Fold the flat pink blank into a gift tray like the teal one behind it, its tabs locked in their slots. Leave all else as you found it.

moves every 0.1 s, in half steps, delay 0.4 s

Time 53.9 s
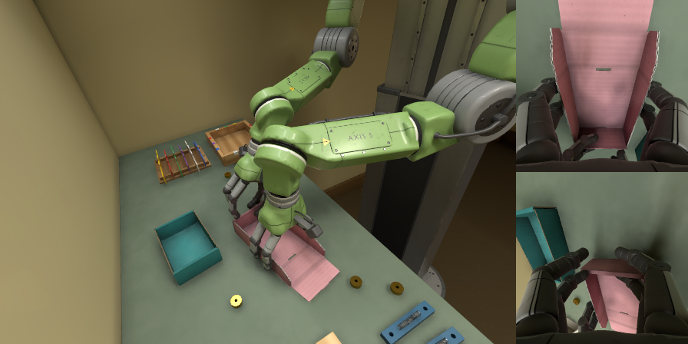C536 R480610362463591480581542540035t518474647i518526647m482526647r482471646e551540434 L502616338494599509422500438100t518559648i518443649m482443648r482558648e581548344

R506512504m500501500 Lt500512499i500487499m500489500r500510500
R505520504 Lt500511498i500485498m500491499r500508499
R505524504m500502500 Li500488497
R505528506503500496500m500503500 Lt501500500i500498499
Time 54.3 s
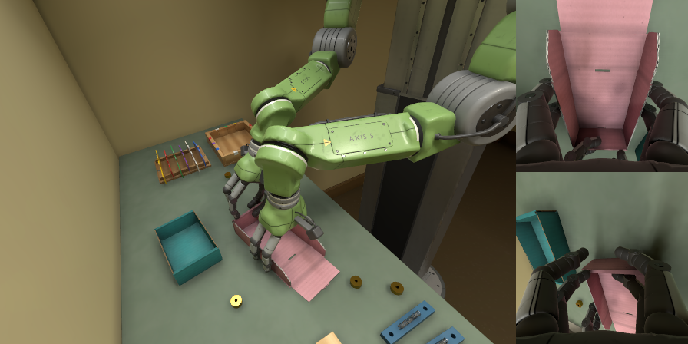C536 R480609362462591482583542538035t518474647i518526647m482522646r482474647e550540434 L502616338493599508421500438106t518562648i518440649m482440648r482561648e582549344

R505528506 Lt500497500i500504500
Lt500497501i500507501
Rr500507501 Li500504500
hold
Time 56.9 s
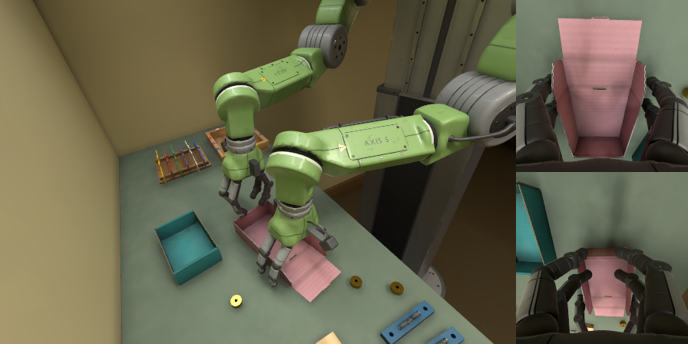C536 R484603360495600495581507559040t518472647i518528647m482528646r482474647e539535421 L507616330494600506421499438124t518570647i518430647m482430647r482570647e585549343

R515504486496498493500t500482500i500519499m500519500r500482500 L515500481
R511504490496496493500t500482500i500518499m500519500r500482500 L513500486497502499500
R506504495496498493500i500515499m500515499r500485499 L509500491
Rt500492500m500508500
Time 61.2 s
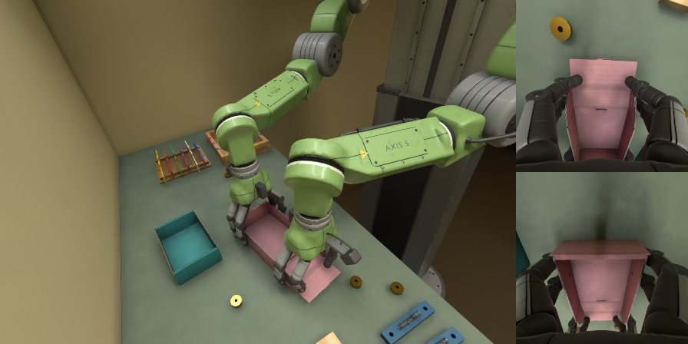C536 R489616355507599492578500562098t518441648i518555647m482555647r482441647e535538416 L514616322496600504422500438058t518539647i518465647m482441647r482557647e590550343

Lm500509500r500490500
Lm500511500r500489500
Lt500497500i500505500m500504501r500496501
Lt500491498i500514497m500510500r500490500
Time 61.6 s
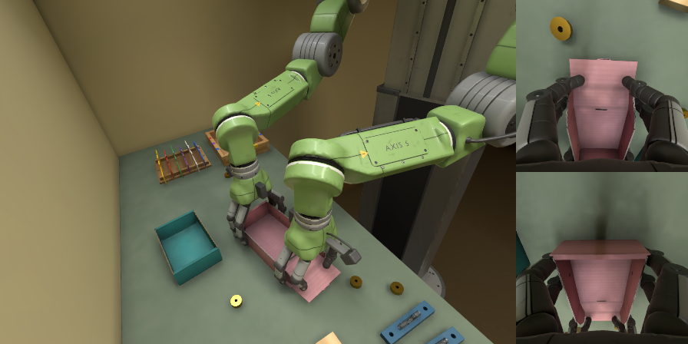C536 R489616355507599492578500562098t518441648i518555647m482555647r482441647e535538416 L514616322496600504422500438051t518535646i518468646m482444647r482555647e590550343

Lt500486497i500521495m500518500r500482499
Lt500487497i500519495m500520499r500480499
Lt500509502i500487503m500510500r500493500
Lm500504499r500499500
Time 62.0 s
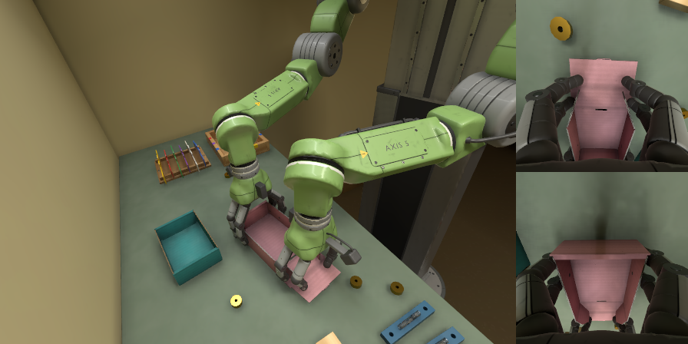C536 R489616355507599492578500562098t518441648i518555647m482555647r482441647e535538416 L514616322496600504422500438051t518534647i518467646m482450647r482548647e590550343

Lr500502500
hold
Lr500501500
L499498503
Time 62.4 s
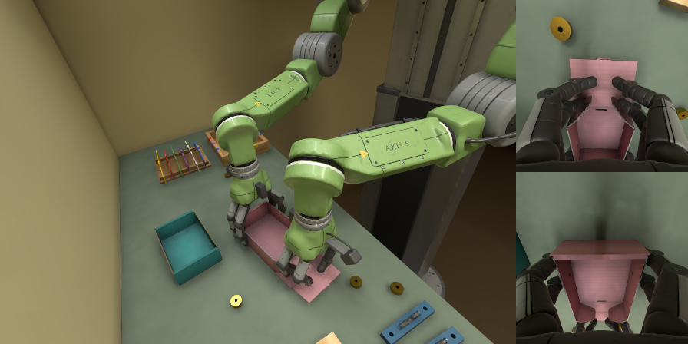C536 R489616355507599492578500562098t518441648i518555647m482555647r482441647e535538416 L514616322496600504422500438024t518523645i518483643m482466647r482532647e590550343

L496498506501500502500
L493498513504500503500m500499500
L490496516504500503500
L489494514504500503500t500497500i500503500m500500501
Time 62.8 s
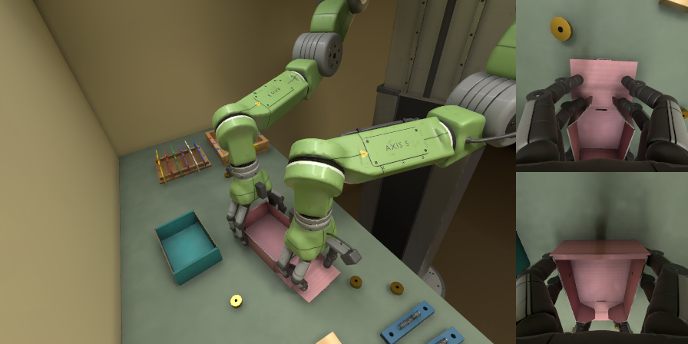C536 R489616355507599492578500562098t518441648i518555647m482555647r482441647e535538416 L514616322496600504422500438053t518535647i518466647m482466646r482534647e590550343

L492494511504500503500t500491500i500509500
L496496509505500504500t500487500i500513500
L496496506505500504500t500487500i500513500
L498496505t500498499i500504499m500507499r500494499
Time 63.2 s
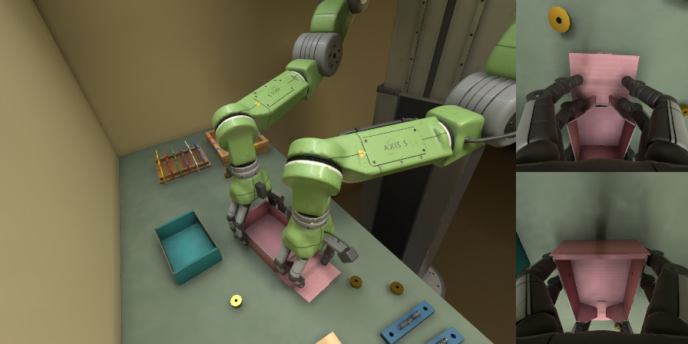C536 R489616355507599492578500562098t518441648i518555647m482555647r482441647e535538416 L512616324495600506422500438053t518535647i518466647m482466646r482534647e589550343

L498496505t500494498i500510497m500516497r500484498
L496496509497500499500t500492496i500512495m500521495r500480496
L493496513495500496500t500487495i500517493m500522493r500478494
L489496517493500495500t500488496i500516494m500518494r500482494
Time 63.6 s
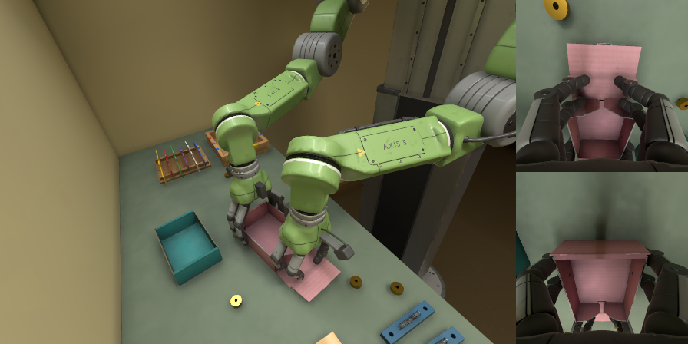C536 R489616355507599492578500562098t518441648i518555647m482555647r482441646e535538416 L511615326493599508422500438029t518522647i518477647m482467647r482534647e589550343

L487496518493500495500t500494499i500508498m500509498r500490498
L488498520493500495500t500511505i500485506m500486507r500512506
L488498520492500493500m500481508r500517507
L487498518493500495500m500481506r500517506
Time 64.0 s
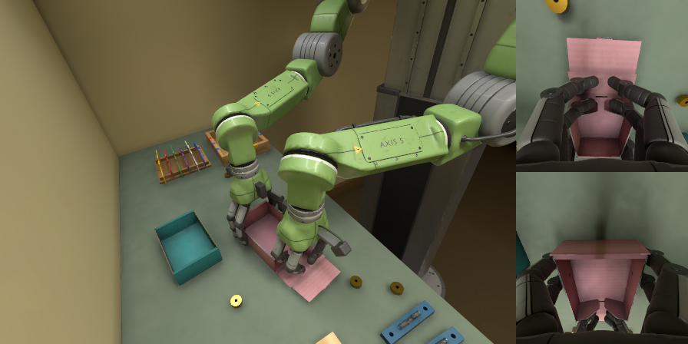C536 R489616355507599492578500562098t518441648i518555647m482555647r482441647e535538416 L510615327494600507422500438007t518513643i518490642m482487643r482515643e588549343

L492498511m500487503r500512503
L498500505499500498500
Lm500493501r500507501
Lm500494501r500506501
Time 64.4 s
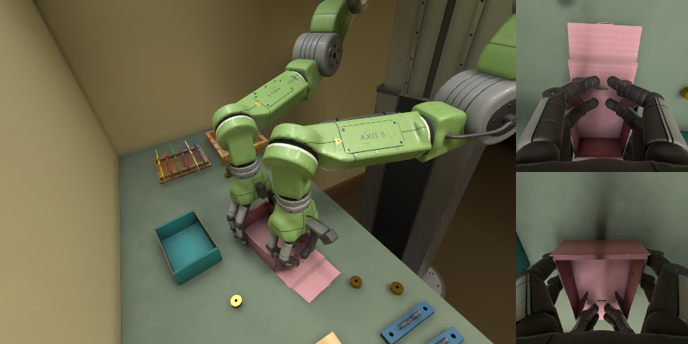C536 R489616355507599492578500562098t518441648i518555647m482555647r482441647e535538416 L507614331498600502422500438016t518517646i518485645m482484646r482517646e584548344

hold
Lm500495501
Lm500495500r500505501
L501500502m500496500
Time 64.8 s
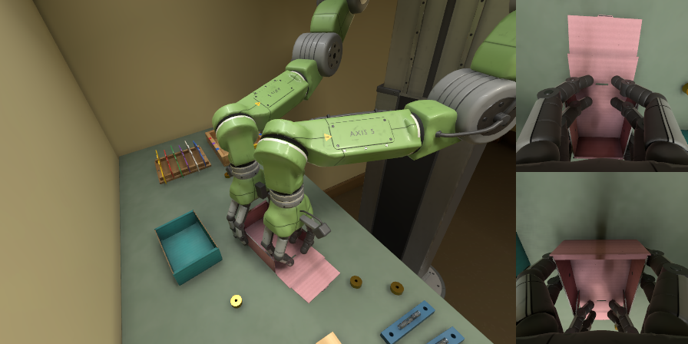C536 R489616355507599492578500562098t518441648i518555647m482555647r482441647e535538416 L506614332500600500422500438024t518520647i518480646m482478648r482522648e582548344

Lr500504500
Lm500496500
L501500502m500497500
L502500499r500504500
L511500490505500504500m500497500r500503500
L520502478508500507500
L526504471512500510500m500498500
L526504471513500511500r500502500
L521502476512500510500m500499500r500501500
L518500482508500507500m500501500r500499500
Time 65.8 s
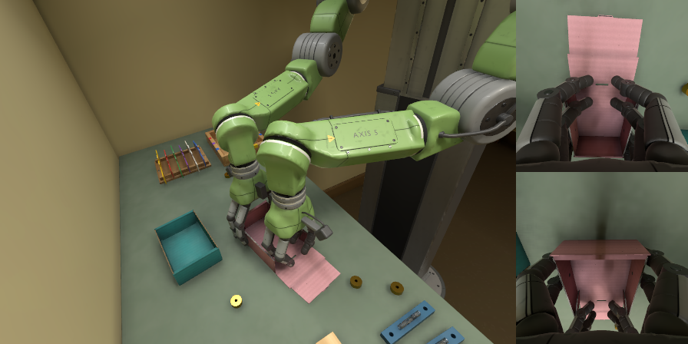C536 R489616355507599492578500562098t518441648i518555647m482555647r482441647e535538416 L507614331497600503422500438024t518520647i518480646m482478647r482522647e585548344

L509500491505500504500m500503500r500497500
hold
hold
hold
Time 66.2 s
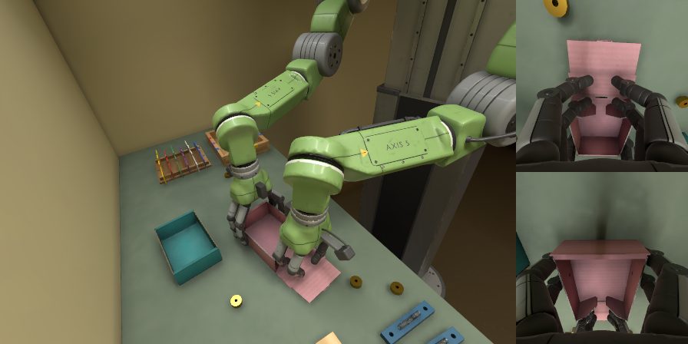C536 R489616355507599492578500562098t518441648i518555647m482555647r482441647e535538416 L511615326491599511422500438024t518520647i518480646m482477647r482523647e590549343

Rt500508501i500480501m500481500r500524501 L512494485507502505500
Rt500505501i500485501m500485501r500520502 L525488465514502511500
Rt500503501i500488501m500488501r500517502 L541486445513502511500
Rt500502500i500490501m500491501r500515502 L553488432508500507500t500497500i500502501m500503500r500496500
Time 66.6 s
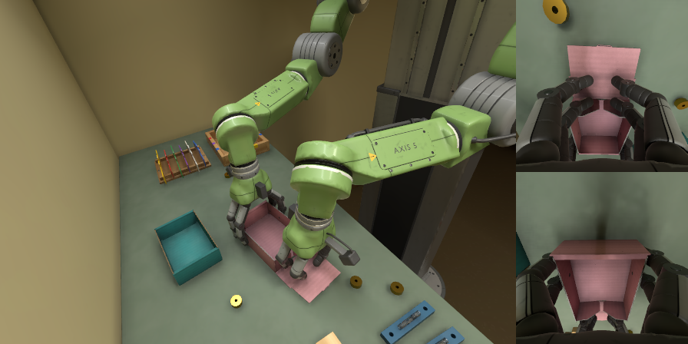C536 R489616355507599492578500562098t518441648i518555647m482555647r482441647e535538416 L512615325490599512422500438024t518520647i518480646m482480647r482521647e591550343

R501490502t500501500i500492501m500492501r500514501 L556494430505500504500t500496500i500504501m500505500r500495500
R501478502t500501500i500493501m500493501r500513501 L549502439505500504500t500499499i500501499m500502499r500498499
R500466500m500494500r500512501 L531506464504500503500t500495498i500507497m500508497r500493497
R501462502t500500501i500494500r500511501 L511506487503500501500t500499500i500501500m500501500r500499500
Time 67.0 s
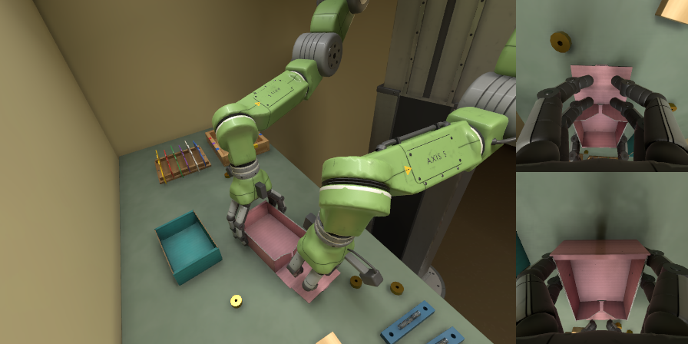C536 R489616355507599492578500562099t518440648i518556647m482555647r482441647e535538416 L517613317484597520421499439024t518520647i518480646m482480647r482520647e594550343

R501466502m500495500 L500504500t500497499i500505499m500504499r500495499
R501478502i500495501r500510501e500486500 L497504504501500502500t500497499i500505499m500504499r500496499e497502499
R500488500 L496502509t500497499r500495498e500506500
Rt500500499 L494500514t500502501i500497501m500497501r500503501e501506502
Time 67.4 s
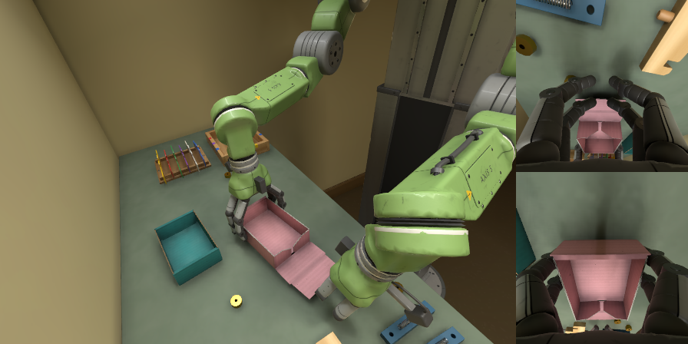C536 R489611355507599492578500562100t518440648i518556647m482556647r482441647e536537417 L526613307481595523421500438015t518515645i518485645m482486645r482514645e596550342

Rr500509501 L492498515t500503502r500505502e498502501
L494496510i500496502
R501500502 L496494506i500498501m500498501
R503502501r500509501 L498492505m500498501
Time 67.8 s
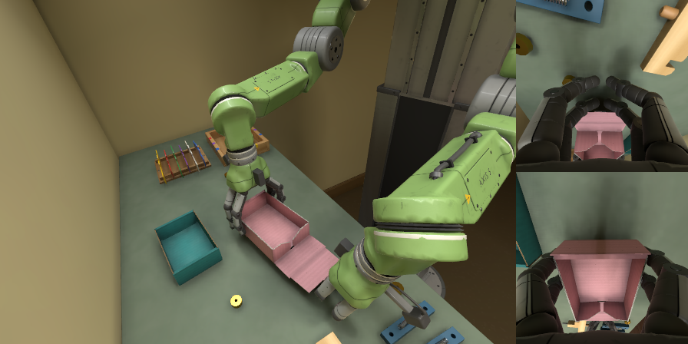C536 R489607355507599492578500562102t518439648i518557647m482556647r482441647e536535417 L525614308480595524421499438007t518512645i518489645m482489645r482510644e596550342

R503506501 L500490504m500498501r500502501
L499492503
hold
L501498502
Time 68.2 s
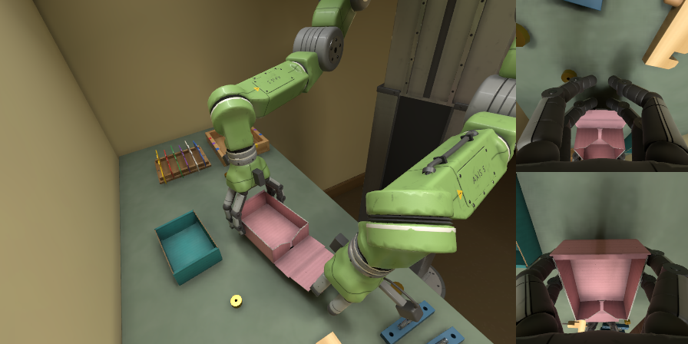C536 R489607355507599492578500562102t518439647i518557647m482556647r482441647e536535417 L523614309481595524421499438015t518516647i518485646m482486646r482514646e596551342

hold
hold
R501500502 L501498502
R500502500 L502494504m500498501
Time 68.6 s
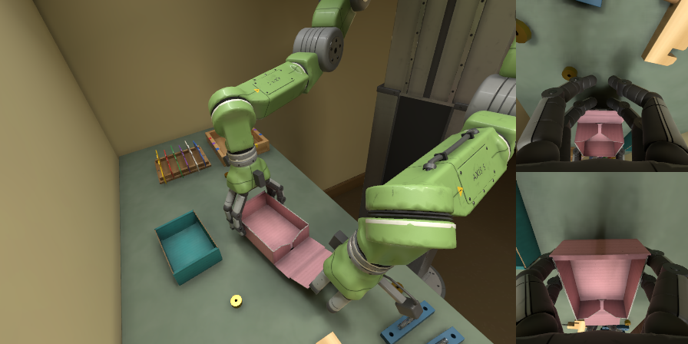C536 R489608355507599492578500562101t518439647i518556647m482556647r482441647e536535417 L523612310480595524421499438015t518516647i518485646m482485646r482515647e596550342

R500508500 L500490504r500502500
R501514502 L497486508
R501520502i500495500 L494486510r500501500
R502522499 L493486513
R502522499r500509501 L492488515m500500499
R503520501 L489490519
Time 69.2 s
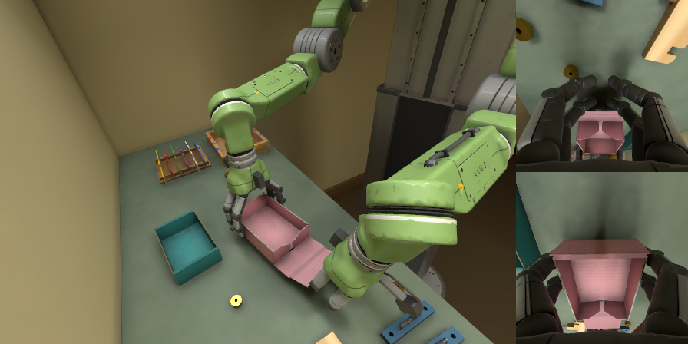C536 R489610355507599492578500562101t518439647i518556647m482556647r482441647e536536417 L523611310481595524421499438015t518516647i518485646m482484647r482516647e597550342

R501516502 L485488523r500499500
R501510502 L480484526m500501500
R501504502 L476484532
L474486536
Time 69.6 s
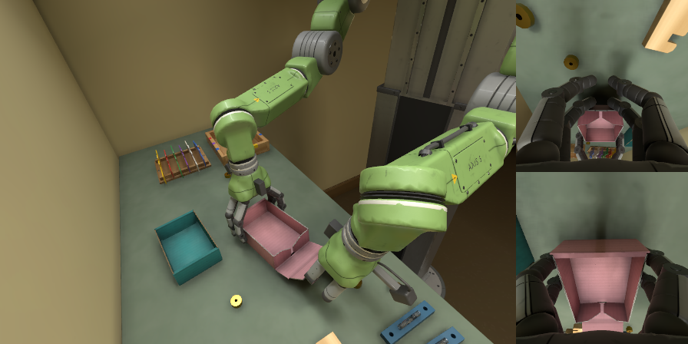C536 R489614355507599492578500562101t518439647i518556647m482556647r482441647e535537416 L522609312481595524421499438015t518516647i518485646m482484647r482517647e596550342

L473490539
L471492540
L473498539
L475504535
